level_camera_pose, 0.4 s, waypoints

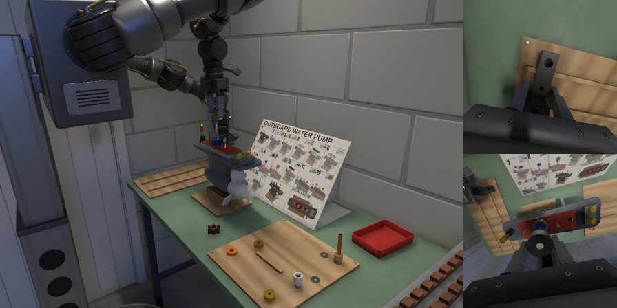R -61 226 1065, 0 100 1, 57 1 -82, 47. L -58 527 1390, 0 100 0, -82 0 -57, 42. Base. Camera 560, -1 34 94, 100 3 0
R485557516500600501557501418047 L485632597500600500418500443042 B500500500

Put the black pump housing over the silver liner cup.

R485556516500600501557501418038 L485632597500600500418500443016
